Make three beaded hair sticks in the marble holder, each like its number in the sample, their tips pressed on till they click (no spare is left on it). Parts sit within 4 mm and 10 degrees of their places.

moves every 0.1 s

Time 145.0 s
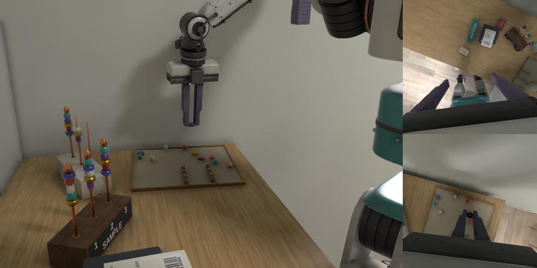C519 R493579510496599514595500532019e559472515 L542505356500600500434500575128e604451316

R461475475500490500500
R461475475500490500500
R462475475499489501500
R462474476499489501500e477513497
R463471477500489500500e475515496
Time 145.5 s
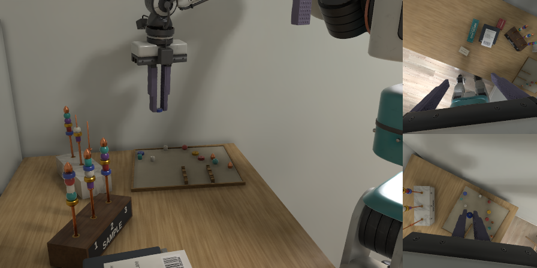C519 R472564497493599512586500550019e546476514 L542505356500600500434500575128e604451316

R464469477500489500500
R465469477500489501500
R464471477501489501500
R461479475501489501500
R457490473500489500500
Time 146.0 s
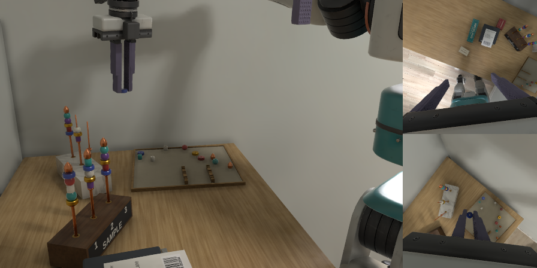C519 R451550484491599510574500567019e529486508 L542505356500600500434500575128e604451316

R456501472500489501500
R457508473501489501500
R461509476501491501500
R467507478501493501500
R475504484502494502500
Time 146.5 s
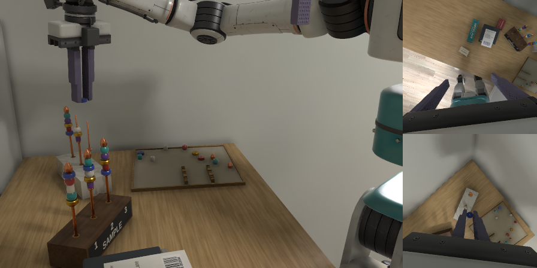C519 R432553470490599507561500579019e507510488 L541505356500600500434500575128e604451316

R483502490502496502500
R491501495501498501500
hold
R499500500
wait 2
R500502501
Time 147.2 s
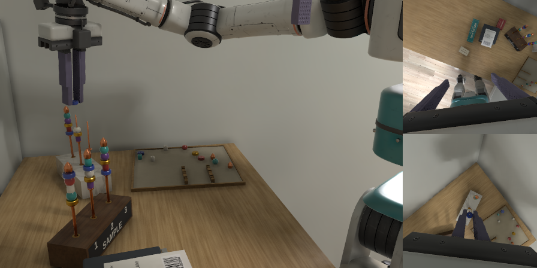C519 R428554469489599509559500581019e504512483 L542505356500600500434500575128e604451316

R500504501
R500505500
R500505500
R500505500
R500505500
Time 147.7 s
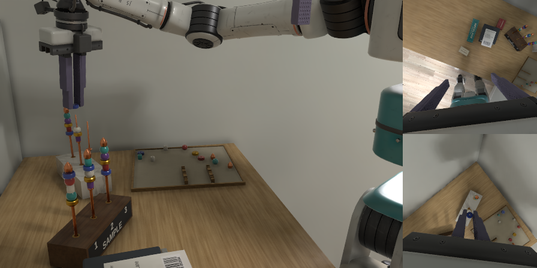C519 R428556469489599509559500581019e504512484 L542505356500600500434500575128e604451316

R500505500
R500505500
R500505500
R500505500
R500505500
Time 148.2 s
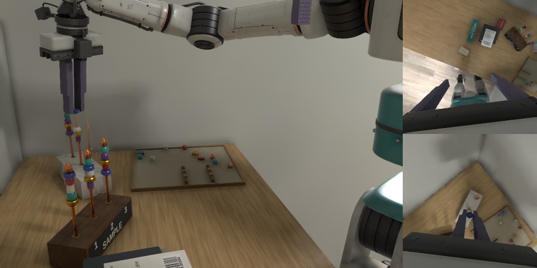C519 R428559469489599509559500581019e505513484 L542505356500600500434500575128e604451316

R500505500
R500504500
R500504500
hold
hold
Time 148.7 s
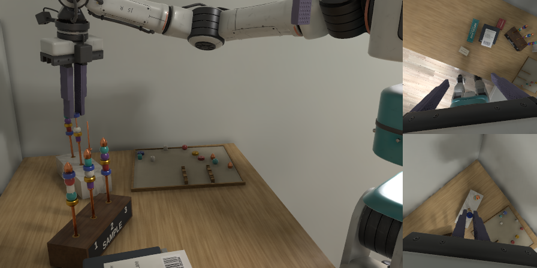C519 R428561469489599509559500581019e505514485 L542505356500600500434500575128e604451316

hold
R501507500
R501514499
R500514499
R500510499499500500510
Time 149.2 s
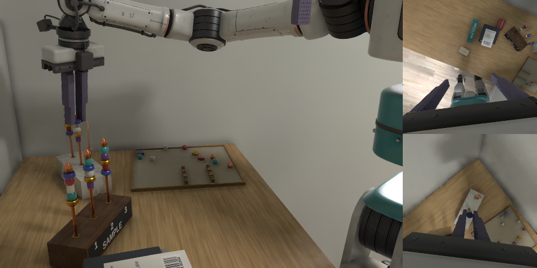C519 R429565469489599509559500581019e506515486 L542505356500600500434500575128e604451316

R501505499
hold
R500500500
hold
hold
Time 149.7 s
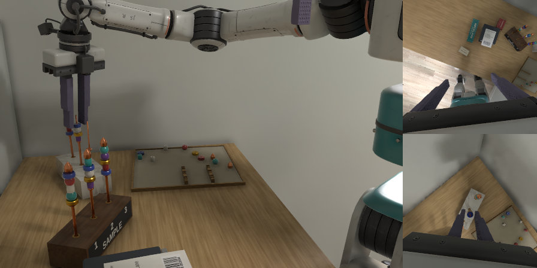C519 R429567468489599508559500581029e506515486 L542505356500600500434500575128e604451316

R500499500
R500492500
R500483500
R501473502
R505467505500501500492
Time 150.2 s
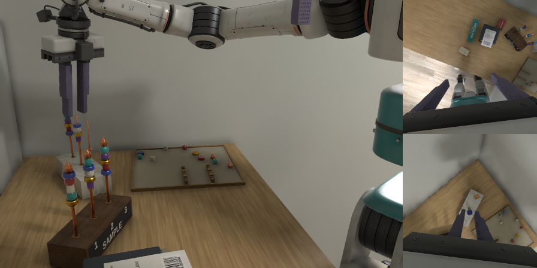C519 R429558469489599508559501580029e506513485 L542505356500600500434500575128e604451316

R515472517499507499500
R526485528498513499500
R529507531498516498500
R527525527497516498500
R525535525497515497500e528458525
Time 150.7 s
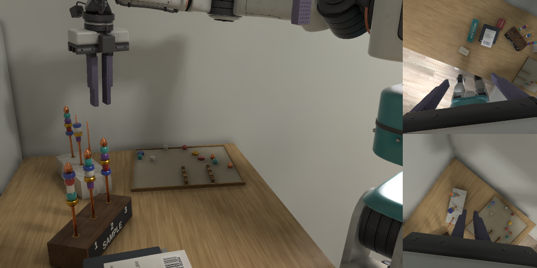C519 R442559483493599507577501563021e517499500 L542505356500600500434500575128e604451316

R525537525496515498500
R524538525496516498500
R525538526497516498500
R524537525497515498500
R523537523497515498500
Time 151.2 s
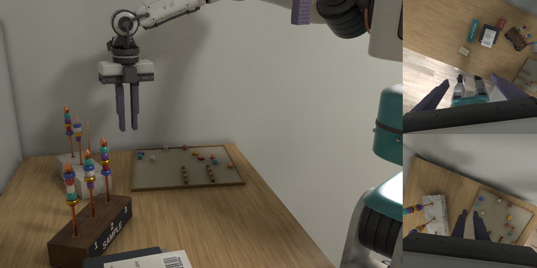C519 R455580496497600503592501538021e526486506 L542505356500600500434500575128e604451316

R517535518498514498500
R511532512498512498500
R506525505499508499500
R502517502500505500500
R501509500500502500500
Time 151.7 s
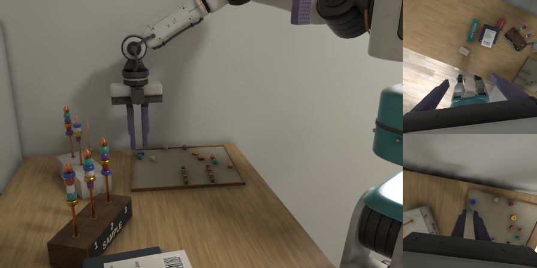C519 R460594500499600500598500522021e525488506 L542505356500600500434500575128e604451316

hold
R500500500
R500499500500500500500
R500501500
R499507500
R499514500
R500515500
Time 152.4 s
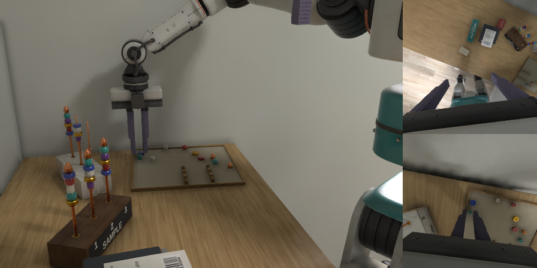C519 R459597500500600500598500522021e523490505 L542505356500600500434500575128e604451316

R500511500
R500505501
hold
R500501500
R500500500500500500487
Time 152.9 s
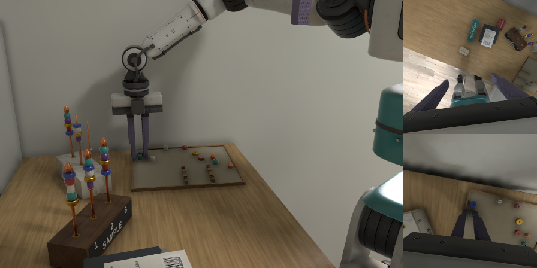C519 R459600501500600500598500522021e523492505 L542505356500600500434500575128e604451316

R500500500
hold
hold
hold
hold
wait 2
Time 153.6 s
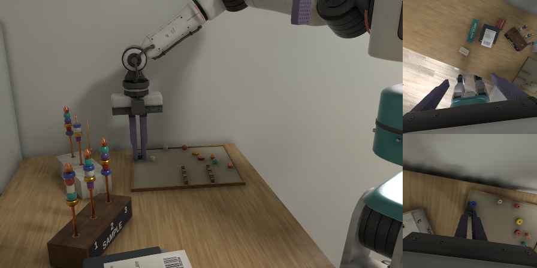C519 R459600501500600500598500522011e523492505 L542505356500600500434500575128e604451316

R500491500
R499480499
R496468496500501500500
R492460491
R485456484500501499500
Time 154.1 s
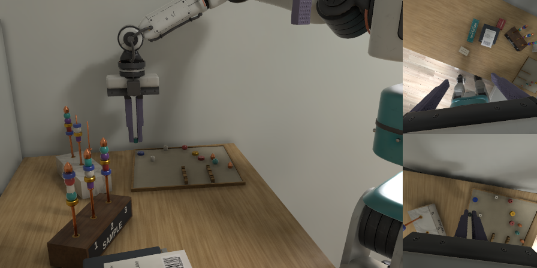C519 R457585498499600500598501521011e525487506 L542505356500600500434500575128e604451316

R479456478500501499500
R476458474500502500500
R476458474
R480454478500501500500
R483453482500501500500
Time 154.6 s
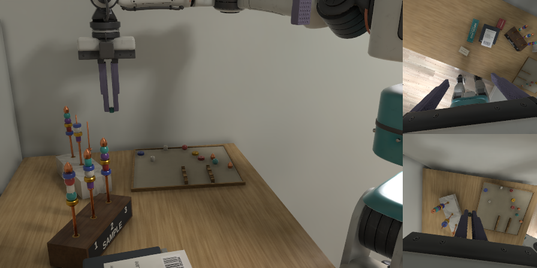C519 R445560485499600500598500519011e520494503 L542505356500600500434500575128e604451316

R480460480500502500500e470546473
R476473475500503500500e461548455
R473490469e463529450
R474505469
R479508476
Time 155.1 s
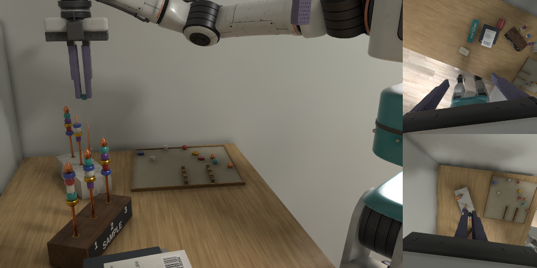C519 R433552472500600499599500516011e503511483 L542505356500600500434500575128e604451316

R485506484501500500500
R492503492
R497501497
R499500500500500501500
hold
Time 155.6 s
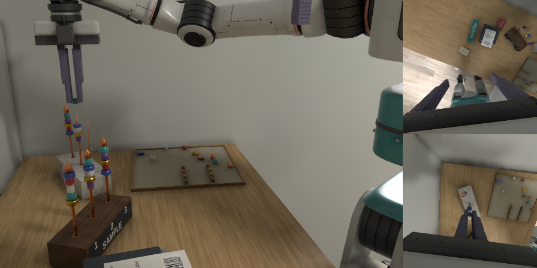C519 R430553469500600500599500516011e500511476 L542505356500600500434500575128e604451316

R500501500
R500503500
R500504500
R500505500
R499505500
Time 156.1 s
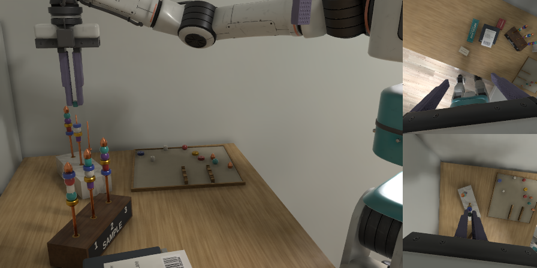C519 R430555469500600500599500516011e501511477 L542505356500600500434500575128e604451316

R499506500
R499506499
R500505500
R500505500
R500505500
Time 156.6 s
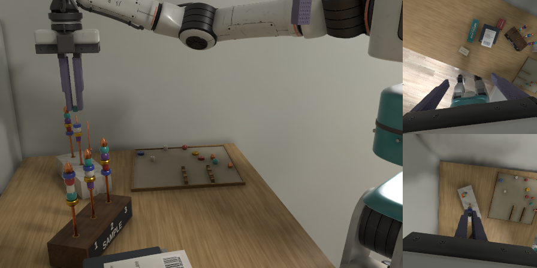C519 R429558469500600500599500516011e501512477 L542505356500600500434500575128e604451316

R500505500
R500505500
R500505500
R500505500
R500505500
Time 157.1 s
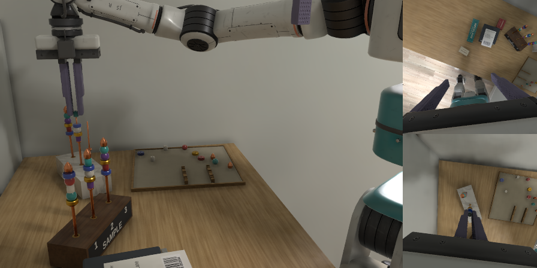C519 R429561469500600500599500516011e501513478 L542505356500600500434500575128e604451316

hold
hold
hold
R500505499
R501509498
R501509498
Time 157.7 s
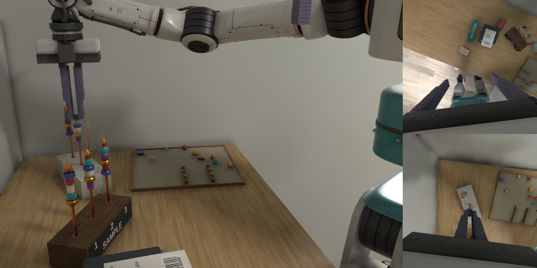C519 R430563468500600500599500516011e502514478 L542505356500600500434500575128e604451316

R501506499500500500510
hold
R500501500
hold
hold
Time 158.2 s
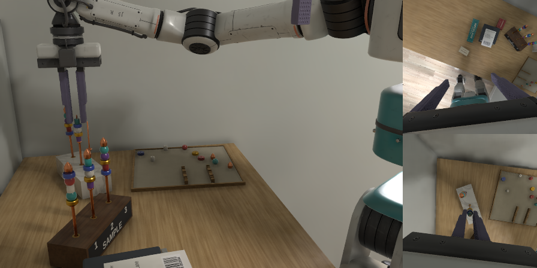C519 R430565468500600500599500516021e502515479 L542505356500600500434500575128e604451316

hold
R500498500
R500491500
R501483501500501500500
R505475502500502500500
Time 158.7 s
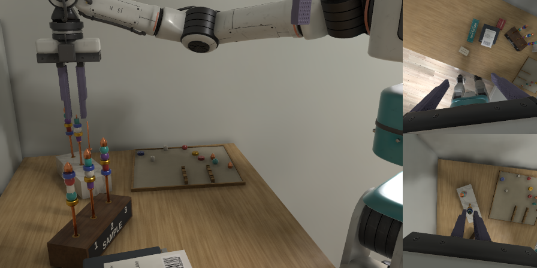C519 R430561468500600500599500515021e502514478 L542505356500600500434500575128e604451316

R512471505500505500500
R523478510500511500500
R534488515500516500500e528486546
R539496517500518500500e538465554
R540500516499518499500e543443548
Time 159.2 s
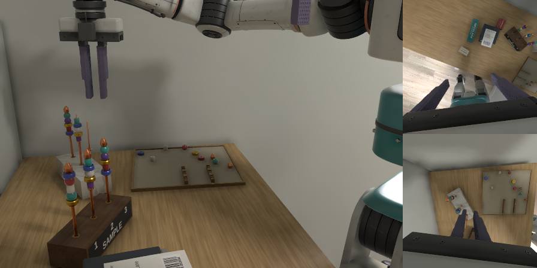C519 R443552474498600501600502493021e513505496 L541505356500600500434500575128e604451316

R540506514499518499500e541438534
R539512513499519499500e539446522
R539519514498520499500e536460516
R538523516498520499500
R537523515498519499500
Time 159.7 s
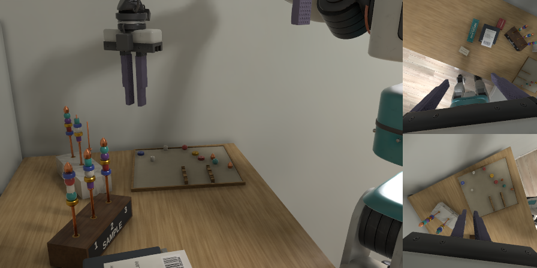C519 R464559482499600501591501459021e533479509 L542505356500600500434500575128e604452316

R536522515499519500500
R536522515500519500500
R537522515500519499500
R537521515500518499500
R536521515500518500500
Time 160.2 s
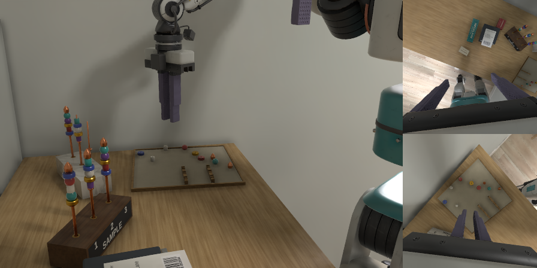C519 R484571490500600500571500430021e547469511 L542505356500600500434500575128e604451316

R536521515500518500500
R536522514499519500500
R536522514500519499500e516493501
R535522514500518499500
R529525512500518500500
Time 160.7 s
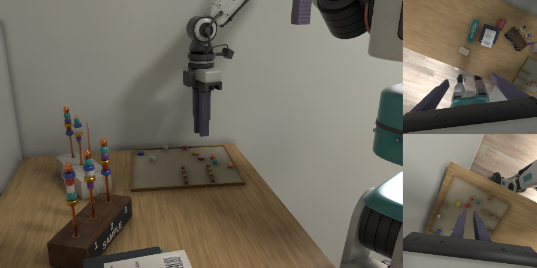C519 R504583497500600500542500409021e556464511 L542505356500600500434500575128e604451316

R521527509500517500500
R512524505500513499500
R505518503500508500500
R501509501501504500500
hold
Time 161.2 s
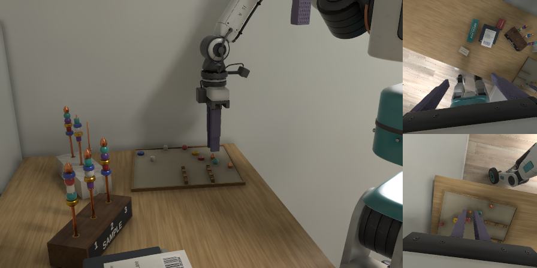C519 R510594500500600500522500402021e552466511 L542505356500600500434500575128e604451316

hold
R500500500
R500501500
R500505500
R499510500
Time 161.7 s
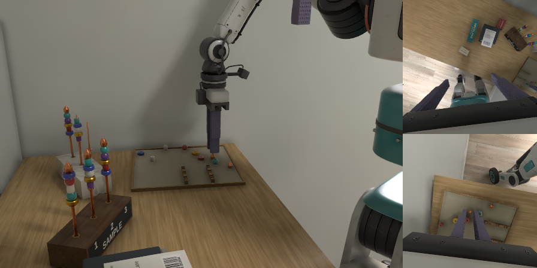C519 R510596500500600500522500402021e551466511 L542505356500600500434500575128e604451316

R499512501
R500513501
R500510500
R500506500
R500503500
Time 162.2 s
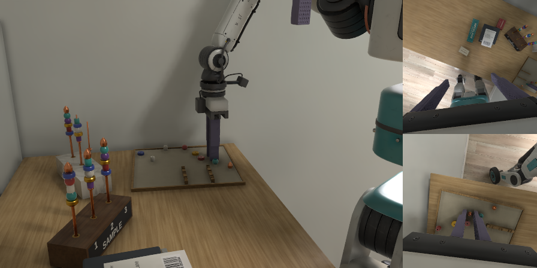C519 R509601500500600500522500402021e547469511 L542505356500600500434500575128e604451316

R500501500
hold
R500500500500500500479
R500500500
hold
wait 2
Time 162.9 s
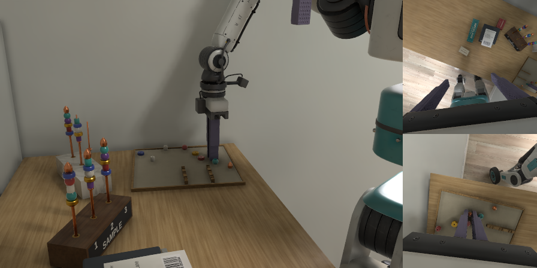C519 R509601500500600500522500402012e547469511 L542505356500600500434500575128e604451316

hold
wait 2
R500491500
R499481500500502500500e516491501
R494471497500506500500
R486465493499509500500
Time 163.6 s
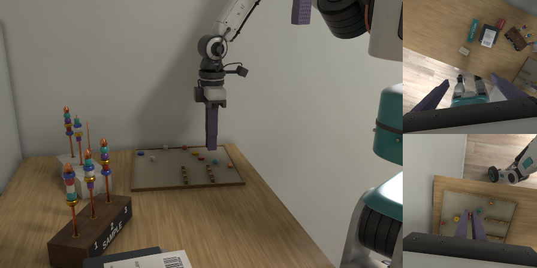C519 R508591499500600500516500401012e552466511 L542505356500600500434500575128e604451316

R474465489500511500500
R463469484500512500500
R458471482500512499500
R458472482499512500500
R458472482500512501500
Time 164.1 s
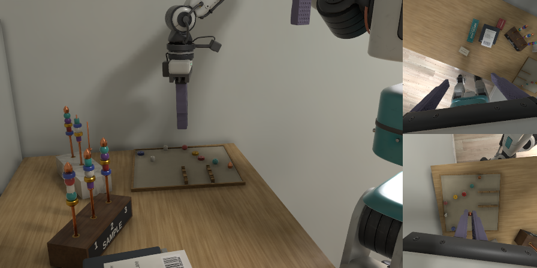C519 R487574491500600500494500400012e548464509 L541505356500600500434500575128e604451316

R458472482500512500500e478509496
R459470482500512500500e478511496
R460468483500513501500
R463465484500513501500
R465463485500512500500
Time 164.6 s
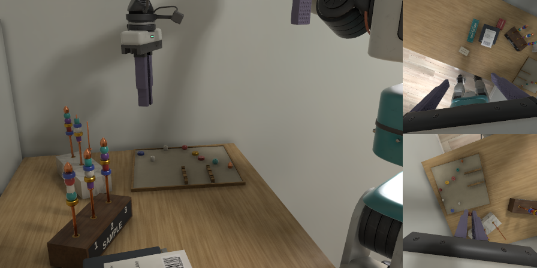C519 R466556482500600500470500404012e536468505 L542505356500600500434500575128e604451316

R461471484500512500500
R457484482500513501500
R462496484500511501500
R470503487500508501500
R474505489500506501500
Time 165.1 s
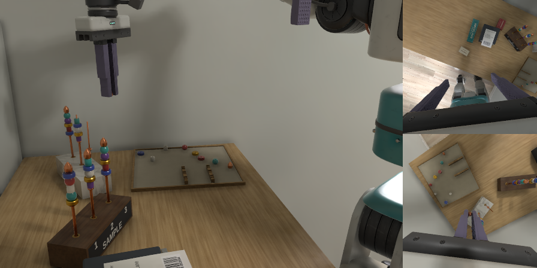C519 R447551474501600500452500412012e519478498 L542505356500600500434500575128e604451316

R474504490500506501500
R472505489500507501500
R471505488500507501500e478490465
R474505489500505501500e480493466
R479503491500504502500
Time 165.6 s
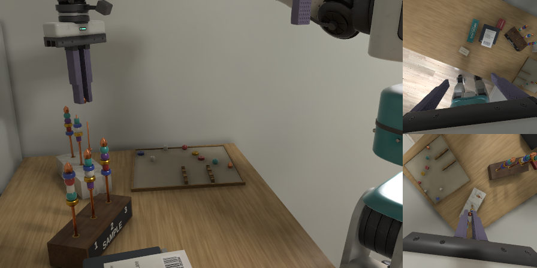C519 R433554468501600500442500418012e507476482 L542505356500600500434500575128e604451316

R487502494500503501500
hold
hold
R500500500
R500502501
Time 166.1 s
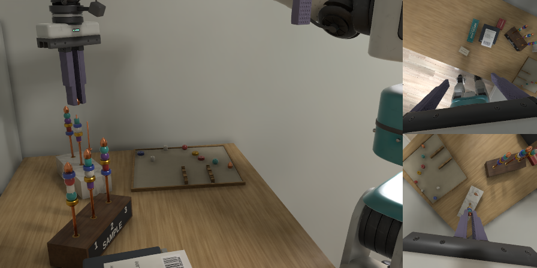C519 R431554467500600500441500419012e505477478 L542505356500600500434500575128e604451316

R499503501
R498505501
R498505501
R498504502
R498504502
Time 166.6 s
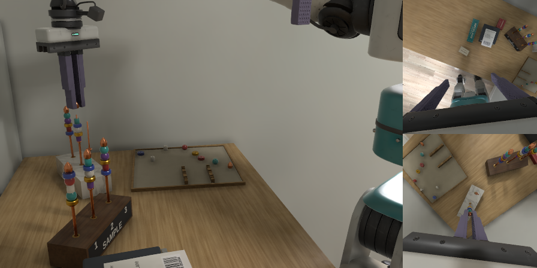C519 R430556468500600500441500419012e504478477 L542505356500600500434500575128e604451316

R498505501
R498506501
R498505501
R499505501
R500505500
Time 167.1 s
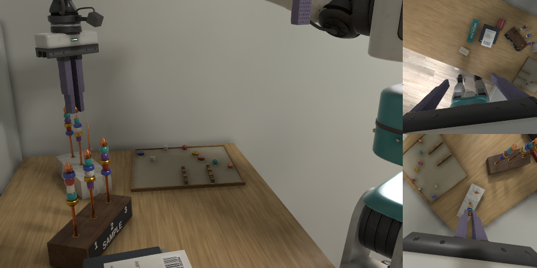C519 R429559468500600500441500419012e503479476 L542505356500600500434500575128e604451316

R500506500
R500506500
R500506500
R500507500
R500508501500500500500
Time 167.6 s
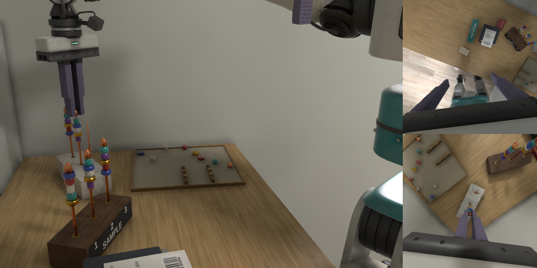C519 R429561468499600500441500419012e503480476 L542505356500600500434500575128e604451316

R501510501
R501511501
R501511502
hold
hold
R500507501500500499509
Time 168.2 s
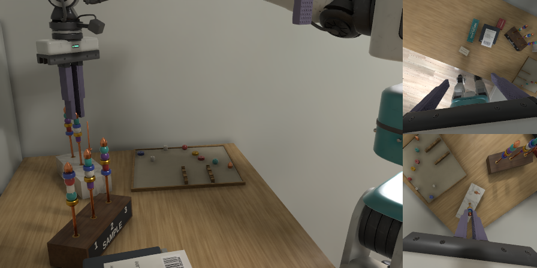C519 R429562468499600500441499419012e503481476 L542505356500600500434500575128e604451316

R499504501
R499501500
R500500500
R502500499
R504500499500500500509
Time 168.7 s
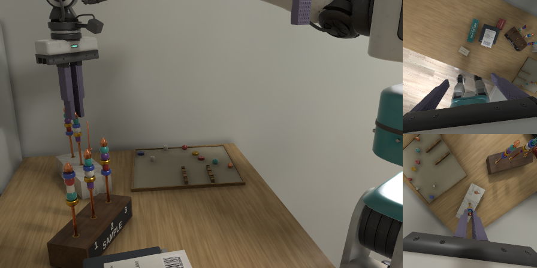C519 R429562468500600500441500419013e503481476 L542505356500600500434500575128e604451316

R504500500
R502500500
R501500500
hold
hold
R500500500500500500512
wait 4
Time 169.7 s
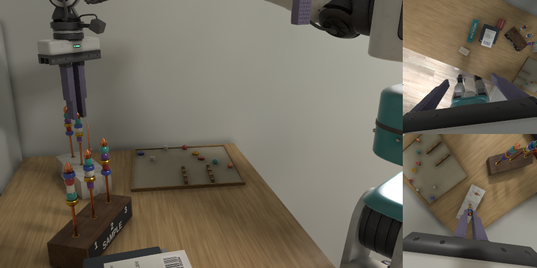C519 R430562468500600500441500419013e503480477 L542505356500600500434500575128e604451316

hold
hold
hold
R500499500
R500492500
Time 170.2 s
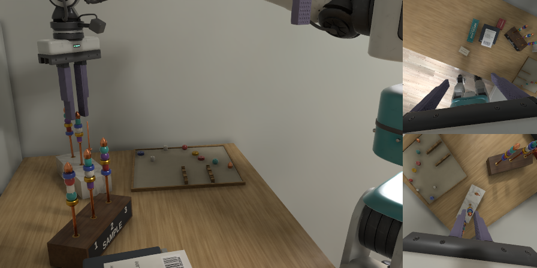C519 R430562468500600500441500419025e503480477 L542505356500600500434500575128e604451316

R501483501500500500503
R508476505500499500500
R515474509
R522481514500499500500e520497531
R526491516500498500500e522505536
